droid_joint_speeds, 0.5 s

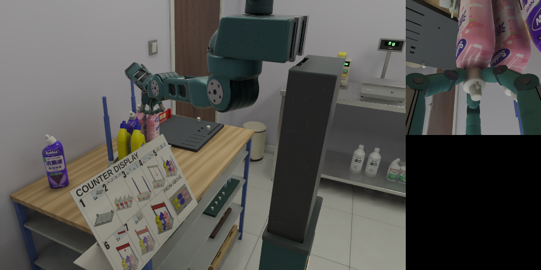R joints 27 72 25 -37 -98 -26, 632 -407 238, 36 -51 -78, 93 19 31, 24, tips 0 -20 151, 17 10 152, -18 10 151. Torso joints 731. Base. Camera -188 693 718, 41 -82 -41, -89 -46 2

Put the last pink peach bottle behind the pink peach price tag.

[0.00, 0.02, -0.06, 0.00, 0.03, 0.02, 0.78, 0.000, -0.070, 0.035, 0.080, 0.046, 0.058, -0.078, 0.047, 0.056, 0.000, 0.000, 0.000, 0.000]
